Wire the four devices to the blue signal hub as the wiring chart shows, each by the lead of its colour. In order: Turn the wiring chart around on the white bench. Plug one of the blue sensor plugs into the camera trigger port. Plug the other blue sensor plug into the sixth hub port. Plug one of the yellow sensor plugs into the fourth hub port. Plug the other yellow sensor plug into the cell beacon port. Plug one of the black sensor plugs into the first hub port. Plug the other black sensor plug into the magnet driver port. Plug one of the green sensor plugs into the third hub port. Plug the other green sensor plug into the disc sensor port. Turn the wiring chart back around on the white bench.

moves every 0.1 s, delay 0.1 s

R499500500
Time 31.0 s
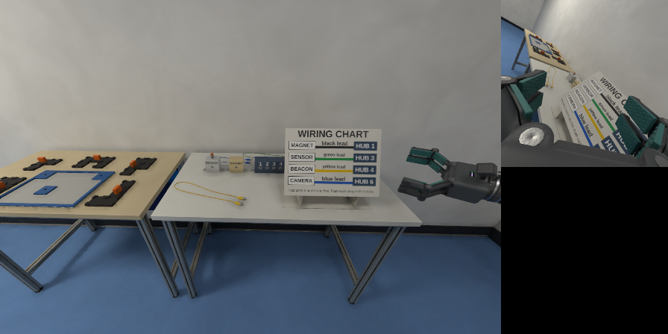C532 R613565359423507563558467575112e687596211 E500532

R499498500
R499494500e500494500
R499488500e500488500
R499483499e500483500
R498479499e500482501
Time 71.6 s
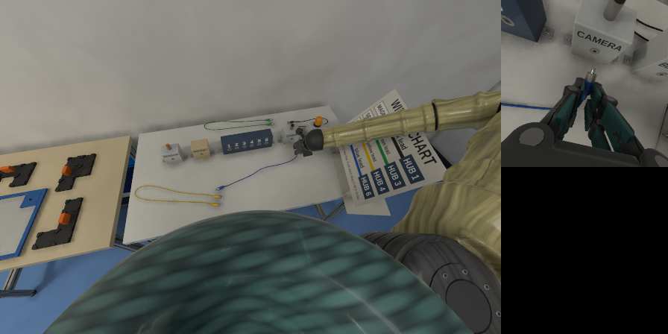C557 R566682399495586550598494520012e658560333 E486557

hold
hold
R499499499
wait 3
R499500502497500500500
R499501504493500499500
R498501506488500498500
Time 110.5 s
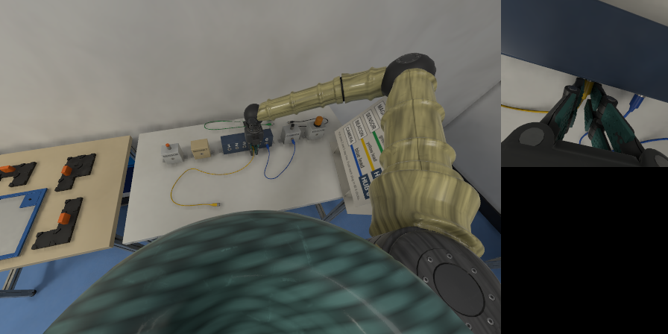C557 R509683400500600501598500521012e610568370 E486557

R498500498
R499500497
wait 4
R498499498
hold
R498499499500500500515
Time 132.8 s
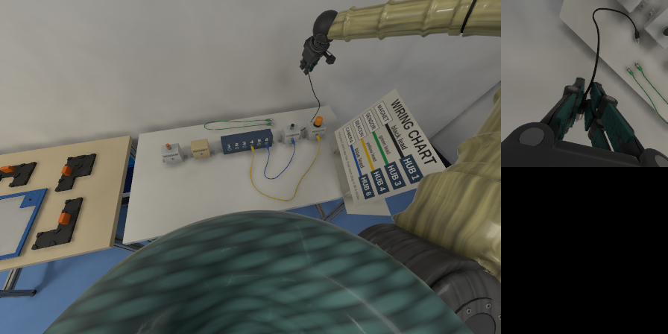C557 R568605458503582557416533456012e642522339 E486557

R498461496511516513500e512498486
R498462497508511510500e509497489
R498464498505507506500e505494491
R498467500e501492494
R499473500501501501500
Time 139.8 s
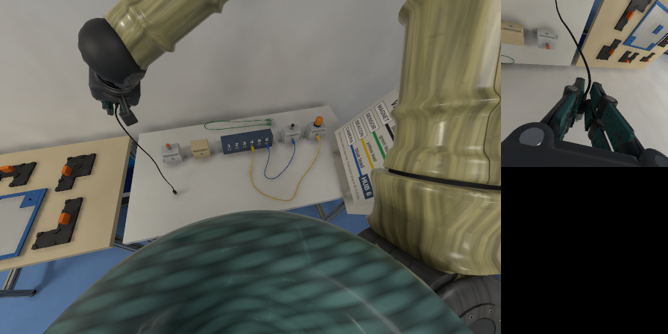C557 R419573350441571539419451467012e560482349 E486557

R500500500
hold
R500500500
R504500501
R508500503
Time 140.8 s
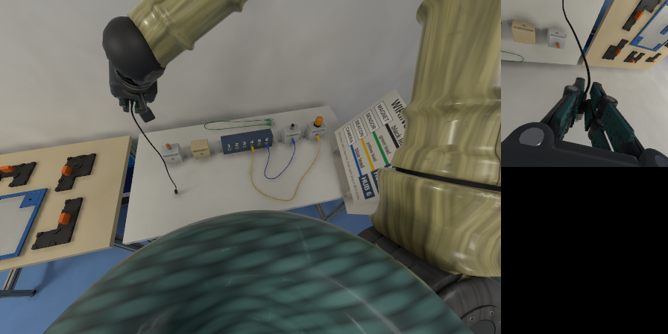C557 R429573355444571542418454467012e569482348 E486557

R539515525503503495500
R541521526503502494500
R543526528502503493500
R544533528501503492500e523514505
R543539529501503491500e520517508
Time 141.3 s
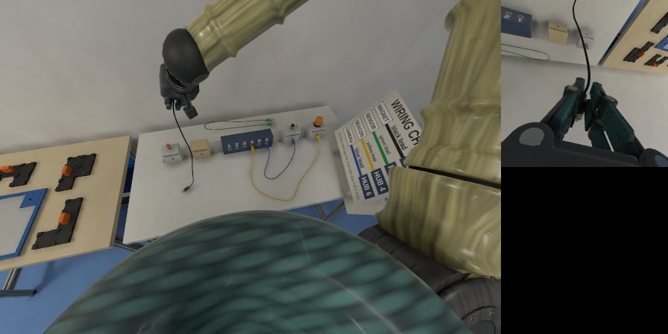C557 R450583368453574548412464468012e584485348 E486557

R540544528500503491500
R536547526500502491500
R530550522500502492500
R524553518500503492500
R517555515501503492500
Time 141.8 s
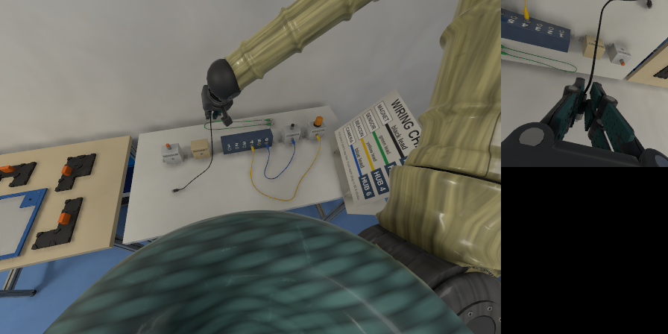C557 R470605381465580549407477471012e591496354 E486557

R510556512502502493500
R507557510503502493500
R507556509503503494500
R505552507502502495500
R504548506501501496500
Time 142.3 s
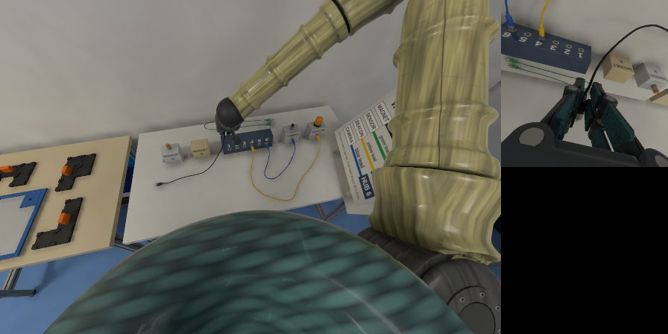C557 R478638389479582553403491476012e581512366 E486557

R503538505501501497500
R503529503
R502519501
R501512500
hold
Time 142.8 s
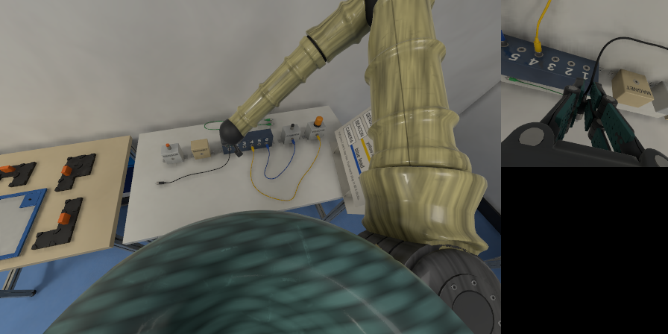C557 R480657392484582555403496477012e574526373 E486557

R499501500
hold
hold
hold
hold
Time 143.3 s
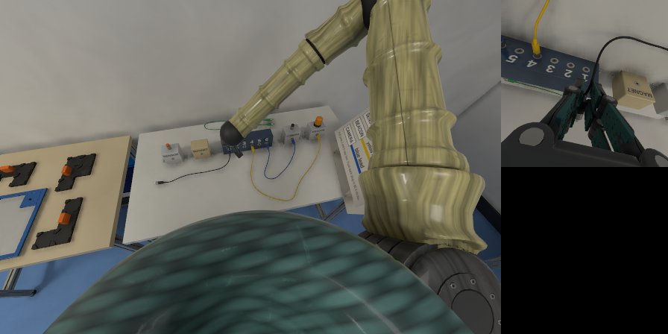C557 R480659392484582555403496477012e574527374 E486557

hold
hold
hold
hold
hold
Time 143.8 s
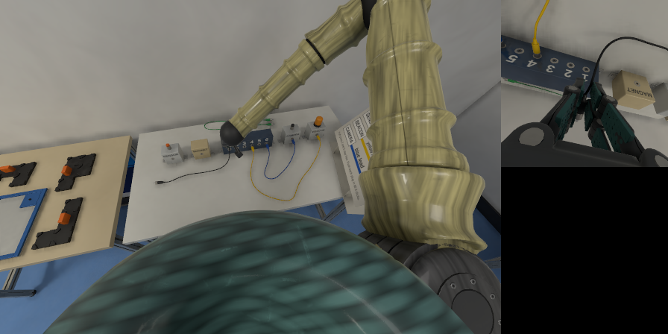C557 R480658392484582555403496477012e574527374 E486557

hold
hold
R500505498496500499500
R500512495492500497500
R501520493487500496500
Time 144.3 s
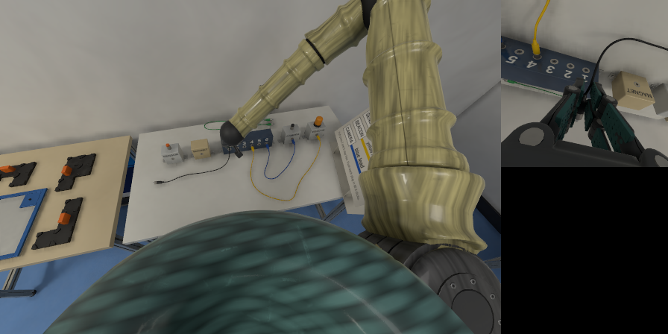C557 R480659392484583553403496477012e574527374 E486557

R501525491482500495500
R501527490480500494500
R501526490480500494500e484507504
R500525493481500495500
R500524496482500495500
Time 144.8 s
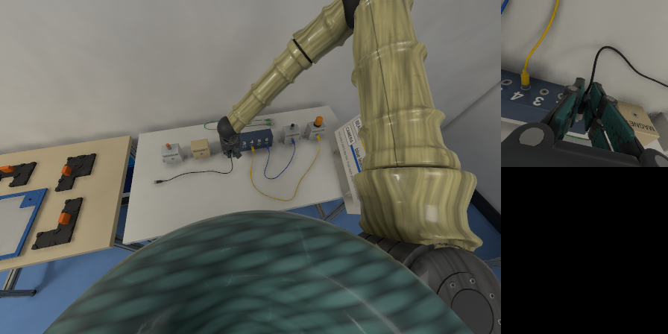C557 R481673387493597525402499478012e566528375 E486557

R499521503485500496500
R497516509488500497500
R497510510493500498500
R499504509
R499500508500500500500
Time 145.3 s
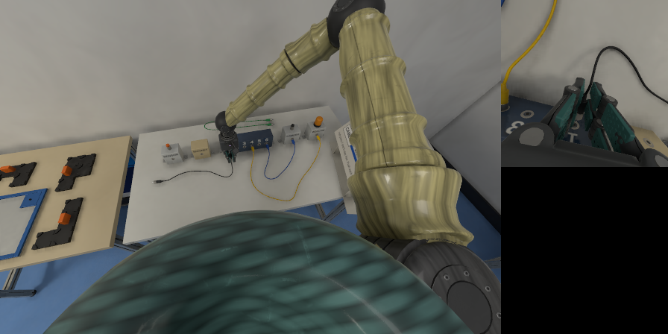C557 R480683389500600500402500478012e563539378 E486557

R498500506
R498500506e502505501
R498500507
R498499508
R498500510
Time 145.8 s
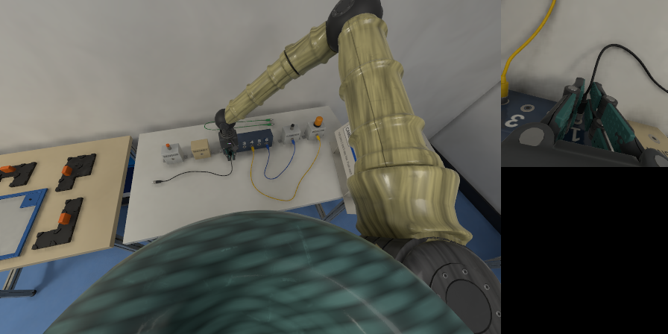C557 R479683393500600499402500479012e564541379 E486557

R497500511
R497500511
hold
hold
R499500506
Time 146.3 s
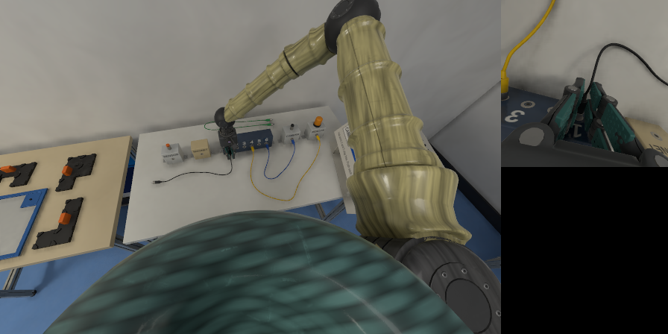C557 R479683395500600498402500479012e563542379 E486557

R499499504
R500499501
R500499499
hold
R500499499
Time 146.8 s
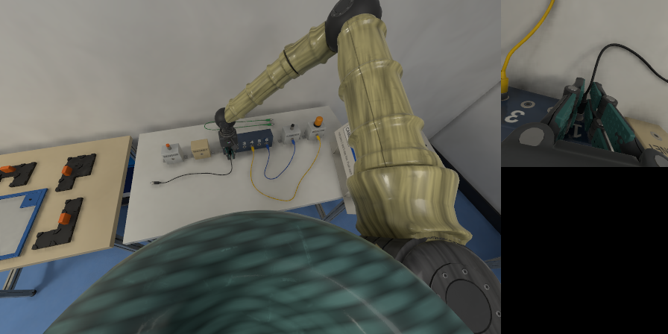C557 R479683394500600499402500478012e563541378 E486557

hold
hold
hold
R500499498
hold
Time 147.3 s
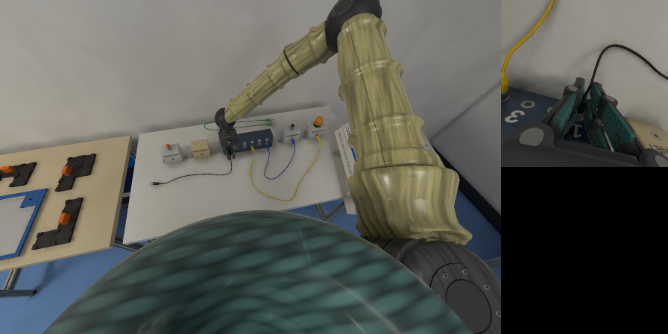C557 R479683394500600500402500478012e563541378 E486557

hold
hold
hold
hold
hold
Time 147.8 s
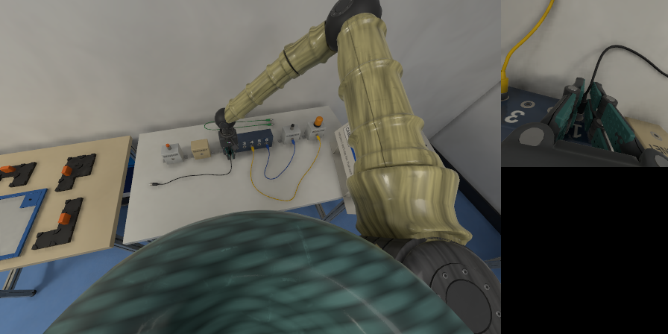C557 R479683394500600500402500478012e563541378 E486557

hold
hold
hold
hold
hold
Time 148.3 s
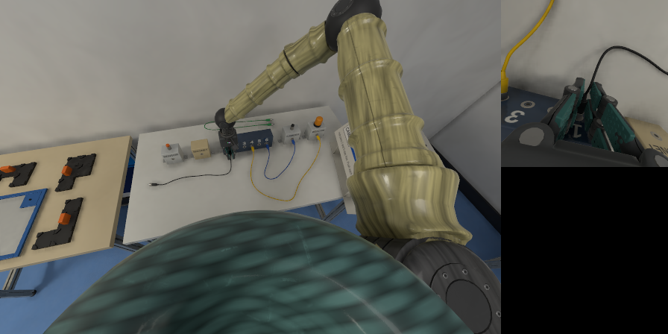C557 R479683394500600500402500478012e563541378 E486557

hold
hold
hold
hold
hold
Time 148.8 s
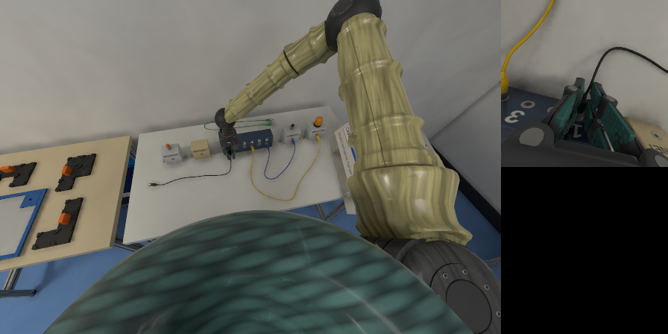C557 R479683394500600500402500478012e563541378 E486557

hold
hold
hold
hold
hold
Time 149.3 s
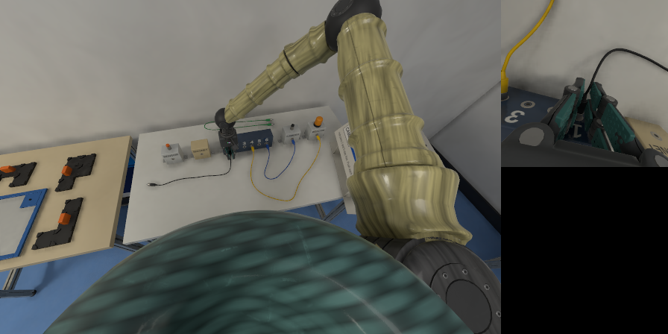C557 R479683394500600500402500478012e563541378 E486557

hold
hold
hold
hold
hold
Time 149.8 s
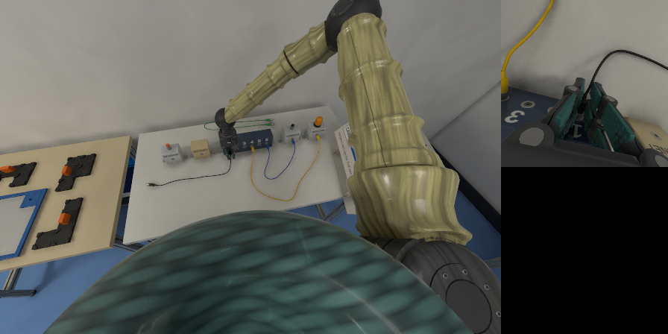C557 R479683394500600500402500478012e563541378 E486557

hold
hold
hold
hold
hold
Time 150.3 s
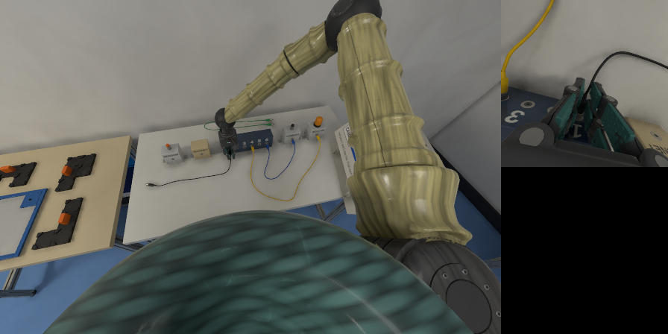C557 R479683394500600500402500478012e563541378 E486557

hold
hold
hold
hold
hold
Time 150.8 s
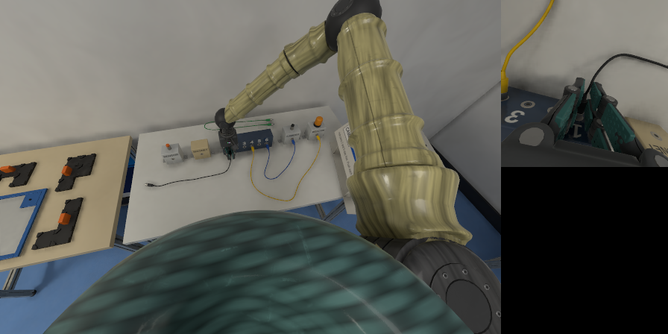C557 R479683394500600500402500479012e563541378 E486557

hold
hold
hold
hold
hold
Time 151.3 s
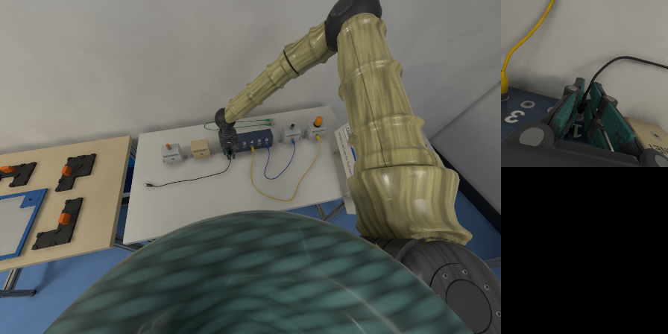C557 R479683394500600500402500479012e563541378 E486557

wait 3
R500499499
hold
R500499500500500500515
hold
hold
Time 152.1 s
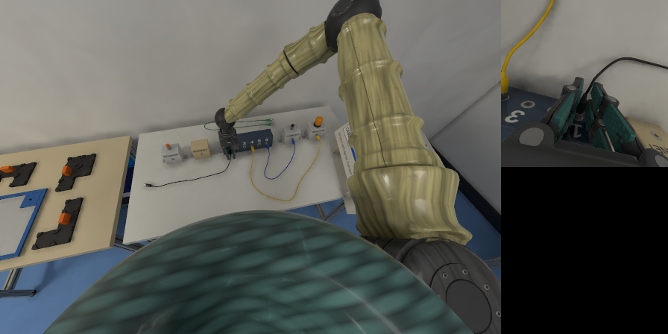C557 R479683394500600500402500478024e563541379 E486557

hold
R500499499
R500495499
R500490498e505497499
R497483496500499501500
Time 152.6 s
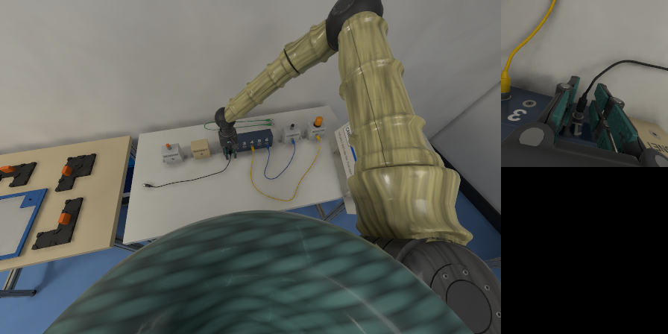C557 R479682394500600500402500478027e563540378 E486557

R493478493502497502500
R482480489505494504500
R470485485508490507500e486485496
R459491482511486509500e478489497
R453495480513484510500e471492498
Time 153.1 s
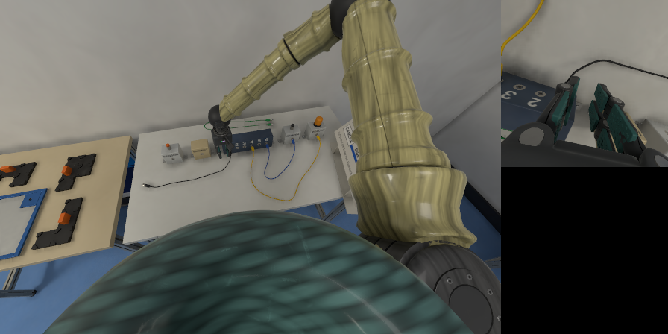C557 R470672389491599508406495467027e562532377 E486557

R450496478513484509500e467497499
R449497477513484508500
R450498477511483507500
R450499478509483505500
R450499478508484504500
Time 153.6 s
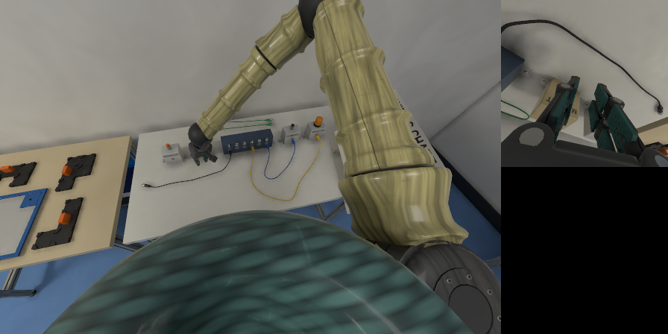C557 R443671377472593524422493438027e544531376 E486557

R450499478508484504500
R450500478509484503500
R450500478509484502500
R451501478509485502500
R451502479509485502500
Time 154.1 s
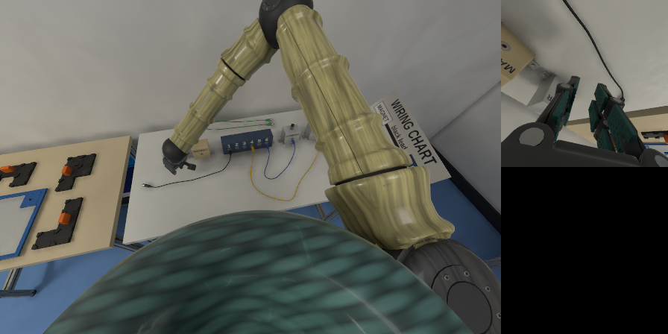C557 R416671365461587528444501417027e523536373 E486557

R450503478509485502500
R451503478509485502500
R453504479509486501500
R457504481509487501500
R467503486507490501500
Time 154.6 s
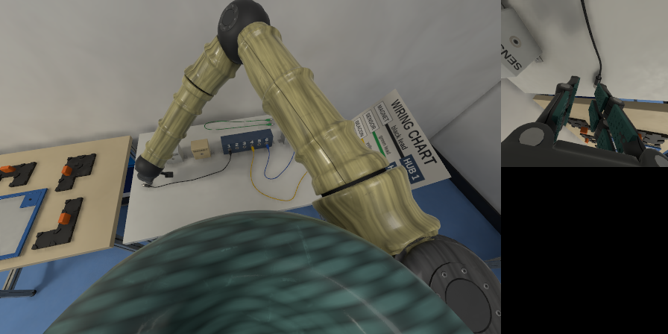C557 R390672354451582530468515407027e501541366 E486557

R479501491504494501500
R491500496
hold
hold
hold
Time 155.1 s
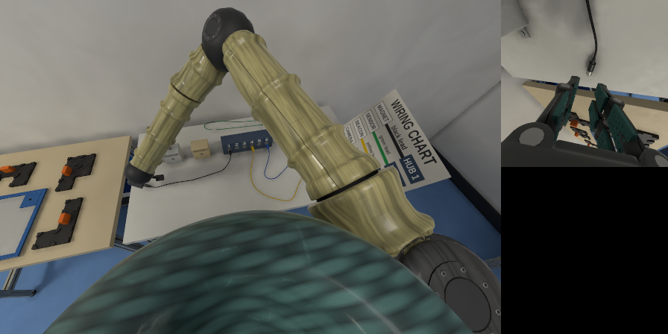C557 R382673350448580530475519405027e493543362 E486557

Re506508505
Re515519512
R500500500e519527515
R500500501e520531515
Re520533514
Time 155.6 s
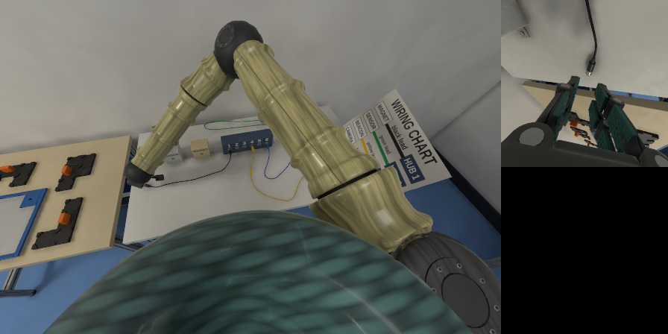C557 R382673350448580530475519405027e498550366 E486557

Re521534513
Re518532510
hold
hold
hold
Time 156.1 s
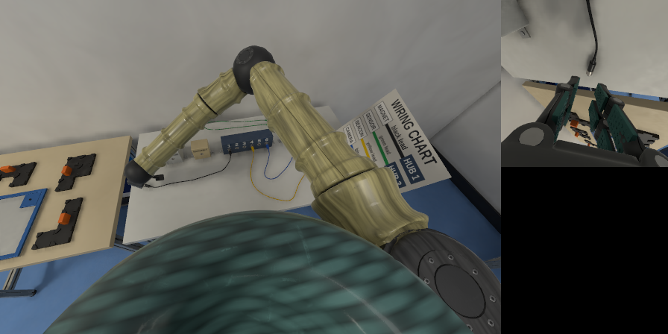C557 R382673350448580530474519405027e507565371 E486557

R500502500499500497500
R501505501497500494500
R501509502494500489500
R502512504491500484500e480487490
R501513504489500482500e480495490
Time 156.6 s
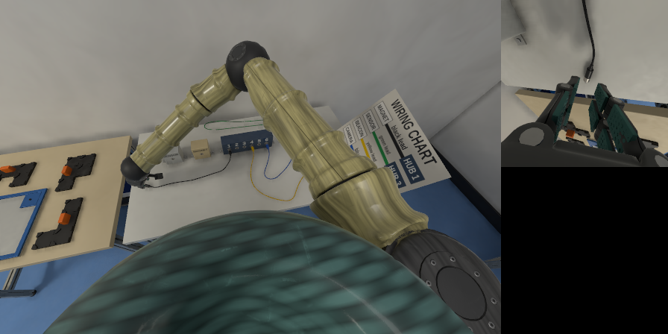C557 R383676351458587525477516404027e503561370 E486557

R502515504488500480500e482506491
R502515504488500480500e481517491
R502515503489500481500e481525491
R501515501491500484500e483527491
R501514501493501488500
